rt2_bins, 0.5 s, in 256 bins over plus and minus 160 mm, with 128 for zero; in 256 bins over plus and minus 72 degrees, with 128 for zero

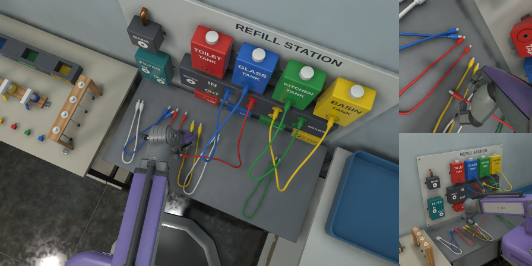R 534 -3 803, -45 -19 -87, 89 -23 -40, 15, tips 17 24 104, 17 71 106, 6 36 87, -9 32 78, -18 32 70. Base. Camera 308 -129 2017, 25 6 -97, 23 -97 -1

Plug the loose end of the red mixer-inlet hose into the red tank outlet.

0 120 125 113 128 129 130 215 128 128 128 128 128 128 128 128 128 128 128 128 128 128 128 128 128 128
